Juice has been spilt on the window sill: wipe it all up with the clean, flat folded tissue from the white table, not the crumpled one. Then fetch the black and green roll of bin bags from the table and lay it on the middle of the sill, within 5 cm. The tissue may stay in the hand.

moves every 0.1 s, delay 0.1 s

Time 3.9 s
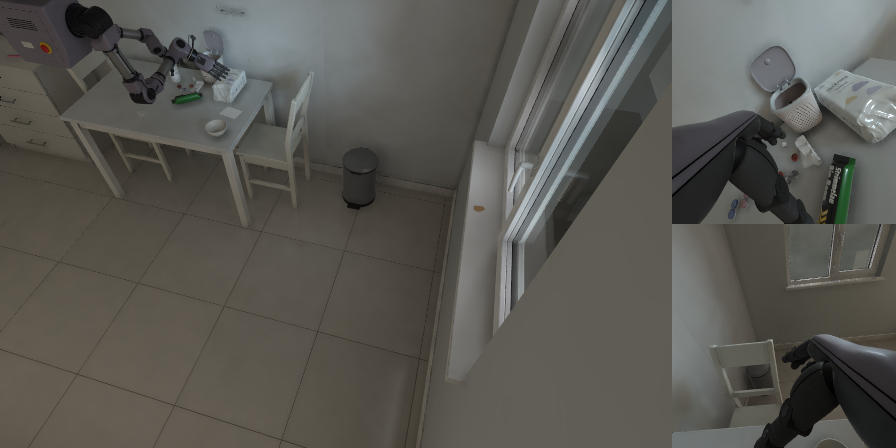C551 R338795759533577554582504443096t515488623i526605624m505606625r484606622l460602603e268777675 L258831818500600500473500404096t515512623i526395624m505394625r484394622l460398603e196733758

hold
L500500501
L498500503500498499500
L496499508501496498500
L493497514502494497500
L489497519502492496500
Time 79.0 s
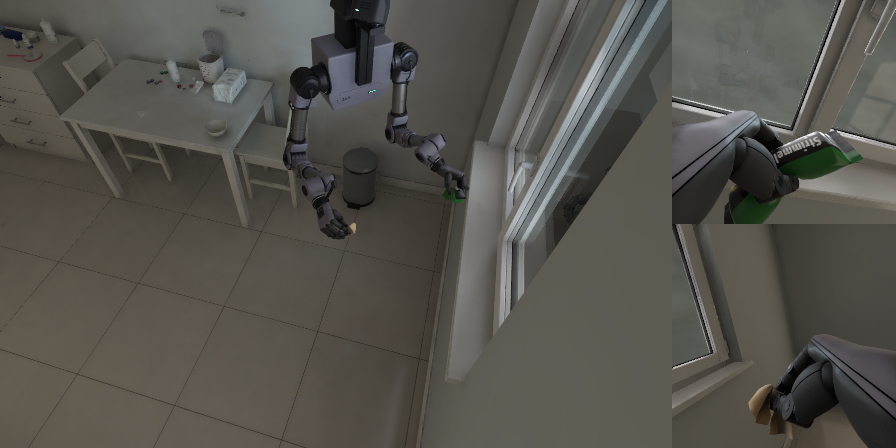C551 R503799486574556462479466408000t516532624i520544623m505540621r489547622l472548609e448810599 L614801533508556417401515500014t516471625i521443626m505442625r489447622l471447609e565812646

hold
hold
hold
hold
hold
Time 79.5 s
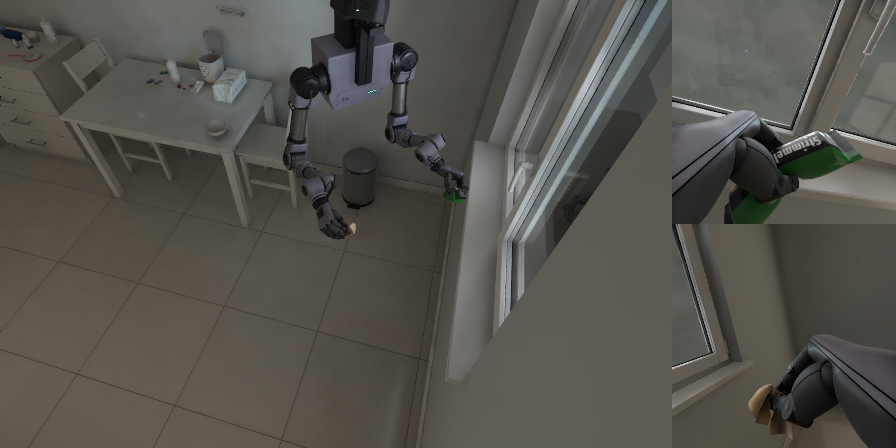C551 R503799486574556463479466408000t516532624i520544623m505540621r489547622l472548609e448811599 L614801533508556417401515500014t516471625i521443626m505442625r489447622l471447609e565812646

hold
hold
hold
L505501491507501500500
L511502482514503500500
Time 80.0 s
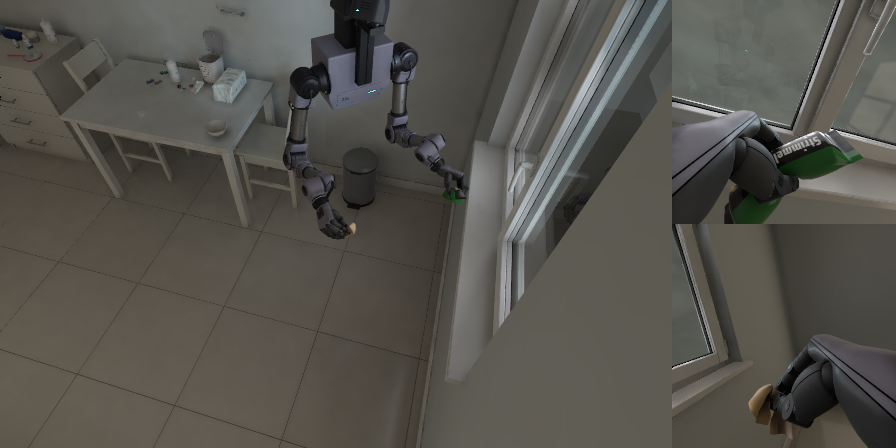C551 R503799486574556463479466408000t516532624i520544623m505540621r489547622l472548609e448811599 L614801533508557418401515500014t516471625i521443626m505442625r489447622l471447609e565812646

L514501477516504500500
L513501478517504499500
L512502479517504499500
L512502479517503500500
L513502478517503500500
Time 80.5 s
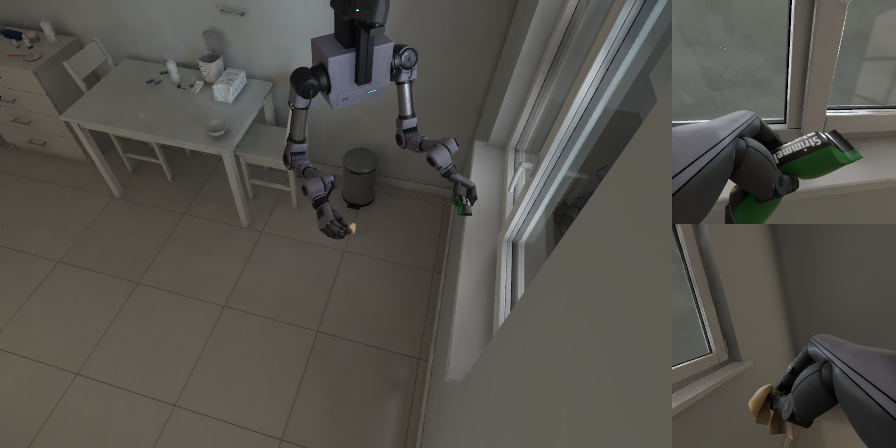C551 R503799486574556462479466408000t516532624i520544623m505540621r489547622l472548609e448811599 L620804523504577436402514511014t516471625i521443626m505442625r489447622l471447609e576806630

L513502478517504500500
L513503479517504499500
L512503479517503499500
L511504479517503500500
L512505480516503500500
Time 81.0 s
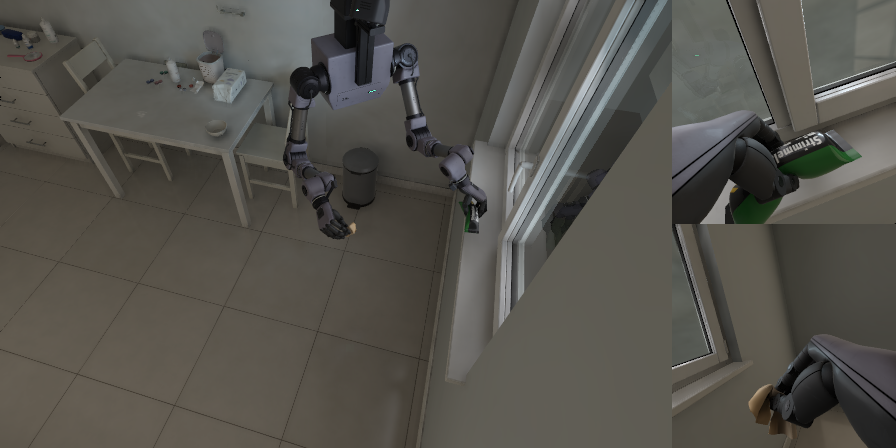C551 R504799486574556462479466408000t516532624i520544623m505540621r489547622l472548609e448811599 L627807512502593464403510521014t516471625i521443626m505442625r489447622l471447609e584793611

L514512481514503499500
L514519483510502499500
L513526489506501500500
L512529494
L509525498
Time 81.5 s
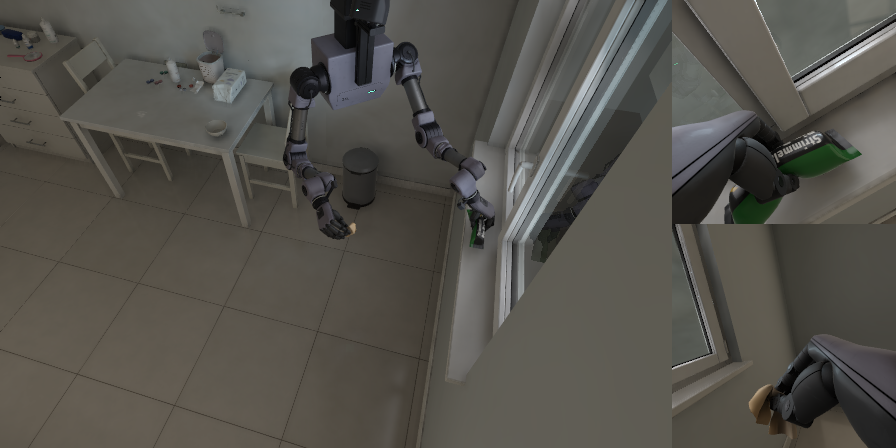C551 R504799486574556462479466408000t516532624i520544623m505540621r489547622l472548609e448811599 L634817503501599486404505527014t516471625i521443626m505442625r489447622l471447609e591777598

L505516499
L503507499
hold
hold
hold
